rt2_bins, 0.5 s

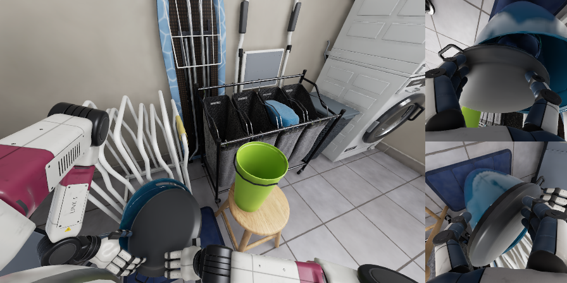R 380 166 487, -6 52 -85, -60 66 45, 92, tips 0 -56 145, 23 54 147, 0 54 147, -23 58 147. L 324 359 473, 31 -29 -90, 42 90 -14, 105, tips 0 65 144, 23 -60 147, 0 -58 147, -23 -64 147. Camera 342 35 1129, 67 32 -67, 43 -90 0

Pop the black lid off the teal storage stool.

0 135 126 127 183 151 104 100 128 127 128 128 126 128 128 126 128 128 124 128 128 128 128 128 128 128 49 128 128 128 128 128 128 128 128 128 128 128 128
